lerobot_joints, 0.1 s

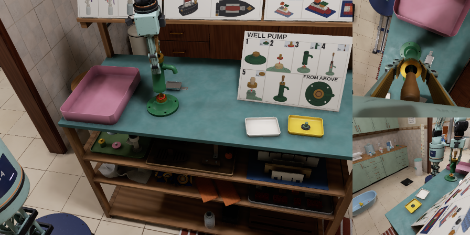R joints -47 41 104 0 35 36, 556 565 226, 1 1 -100, -19 98 1, 55. Torso joints 279. Base. Camera 981 -469 935, -25 69 -67, 96 25 -11
{"j1.pos": -47.1, "j2.pos": 40.6, "j3.pos": 103.8, "j4.pos": -0.3, "j5.pos": 34.7, "j6.pos": 36.2, "grip.pos": 31, "t1.pos": 279.0, "forward.pos": 0.0, "left.pos": 0.0, "turn_left.pos": 0.0}

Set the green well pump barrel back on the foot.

{"j1.pos": -47.2, "j2.pos": 40.7, "j3.pos": 104.3, "j4.pos": -0.3, "j5.pos": 34.9, "j6.pos": 36.3, "grip.pos": 25, "t1.pos": 279.2, "forward.pos": -0.1, "left.pos": 0.0, "turn_left.pos": 0.0}
